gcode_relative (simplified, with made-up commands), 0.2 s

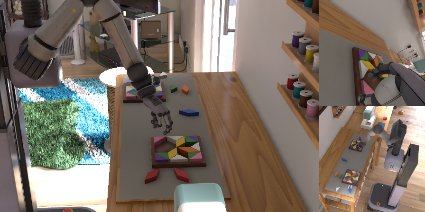R 472 -212 60, -1 -1 -100, 66 -75 1, 41, tips 12 12 105, 20 66 105, 5 66 105, -8 34 55. Base. Camera 407 -1634 839, 4 90 -44, 100 -5 -1

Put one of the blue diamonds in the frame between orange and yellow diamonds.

G91 G1 X22.1 Y35.4 Z3.1 A0.2 B0.1 C-6.3 S40.9
M100 (ring) 0.0 0.1 1.1
